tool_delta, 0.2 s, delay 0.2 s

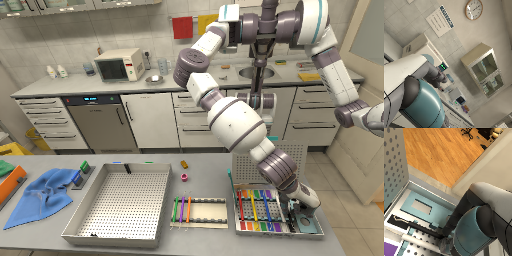R 302 658 347, -10 99 -2, 97 9 -22, 1, tips 21 38 153, 25 66 155, 9 54 93. L 429 293 294, -100 -1 -1, -1 12 99, 119, tips 21 14 152, 30 -130 154, 6 -130 154. Base. Camera 703, -5 60 80, 100 8 0

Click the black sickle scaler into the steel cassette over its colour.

R499500502499499500499t500506500i500498500m500500500 L500500500t500500500 B500500500
